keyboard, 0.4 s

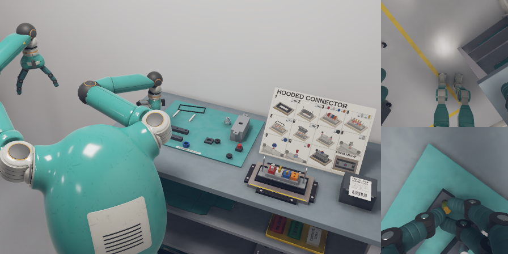R -130 978 1502, 0 100 0, -25 0 97, 0, tips 0 -7 144, 12 11 147, -12 1 144. L -613 758 1429, 0 100 0, 89 0 46, 126, tips 0 75 145, 12 -74 147, -12 -74 147. Base. Camera 1031, 2 55 84, 100 -4 0

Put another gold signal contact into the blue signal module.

R> d1 r17
